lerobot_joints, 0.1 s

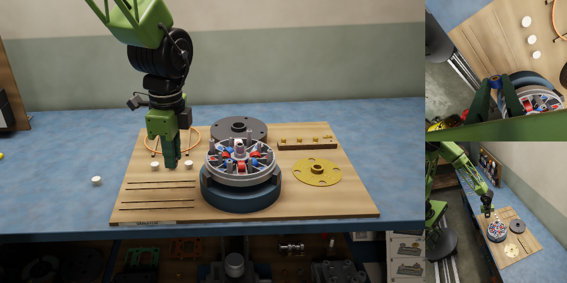R joints 1 27 119 0 34 -110, 706 -12 103, 0 0 -100, 94 33 0, 23. Torso joints 577. Base. Camera 218 -441 538, 71 48 -51, 54 -84 -4
{"j1.pos": 1.1, "j2.pos": 26.8, "j3.pos": 119.4, "j4.pos": -0.2, "j5.pos": 34.0, "j6.pos": -110.0, "grip.pos": 23, "t1.pos": 576.5, "forward.pos": 0.0, "left.pos": 0.0, "turn_left.pos": 0.0}

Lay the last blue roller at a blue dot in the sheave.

{"j1.pos": 3.5, "j2.pos": 27.9, "j3.pos": 112.9, "j4.pos": -0.1, "j5.pos": 39.4, "j6.pos": -103.2, "grip.pos": 0, "t1.pos": 576.5, "forward.pos": 0.0, "left.pos": 0.0, "turn_left.pos": 0.0}
